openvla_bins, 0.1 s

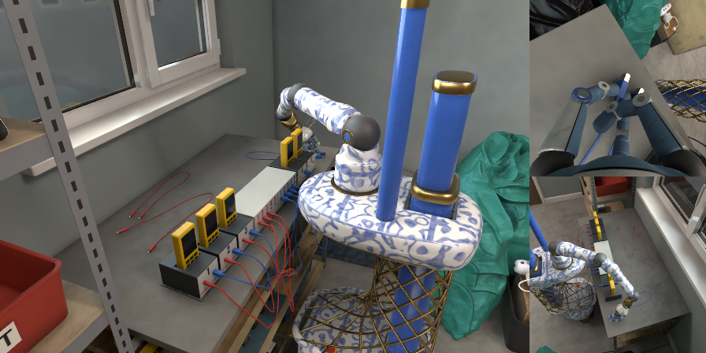R 253 -114 1751, 67 68 30, 2 38 -92, 12, tips 0 -6 143, -18 -10 95, -4 16 147. Base. Camera 1501, -4 -88 -47

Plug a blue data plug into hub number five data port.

125 121 124 128 128 128 23 128 128 128 128 128 128 128 128 128 128 128 128
